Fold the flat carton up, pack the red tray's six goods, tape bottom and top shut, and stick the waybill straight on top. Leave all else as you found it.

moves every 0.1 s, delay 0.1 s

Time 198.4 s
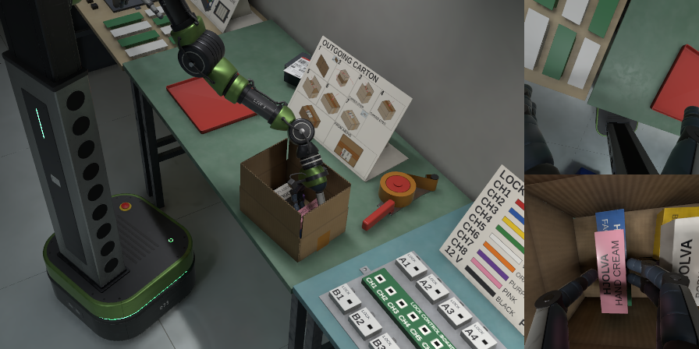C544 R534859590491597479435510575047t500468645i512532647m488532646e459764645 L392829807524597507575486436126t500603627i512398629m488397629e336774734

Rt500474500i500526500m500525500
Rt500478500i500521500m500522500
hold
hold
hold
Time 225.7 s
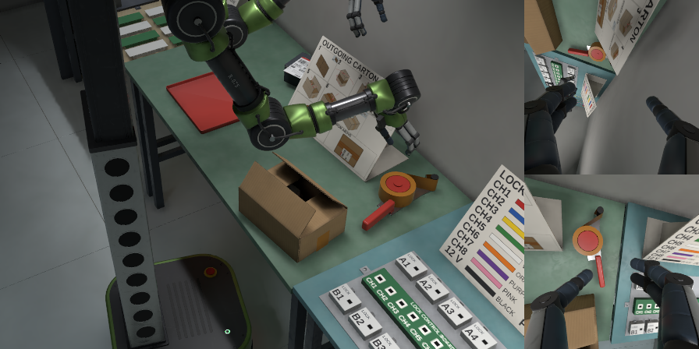C544 R596809607537593501565475428053t500465646i512534647m488534647e502765573 L580765687538583459567506574100t500559646i512442647m488442647e475764679

hold
hold
hold
hold
hold
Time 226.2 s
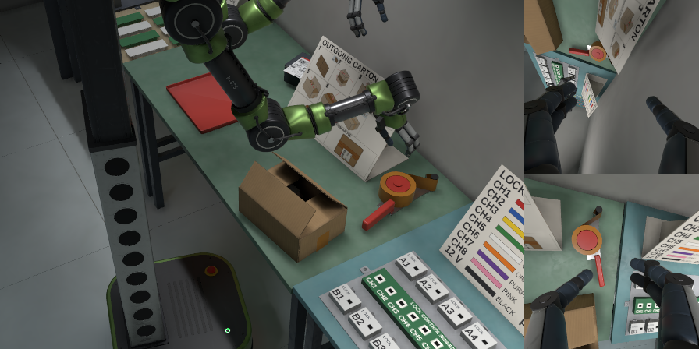C544 R595809605537593501564475428053t500465646i512534647m488534647e502765573 L579764685538583459567505574100t500559646i512442647m488442647e475764679

hold
hold
hold
hold
hold
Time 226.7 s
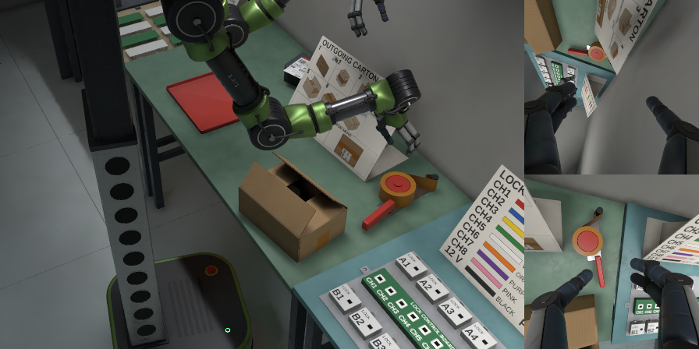C544 R595809606537593501564475428053t500465646i512534647m488534647e502765573 L580764686538583459567505574100t500559646i512442647m488442647e475764680

hold
hold
R499501500 L499502500
R498506500e502506500 L498506500e501507500
R498514499e502514500 L498513499e501514500
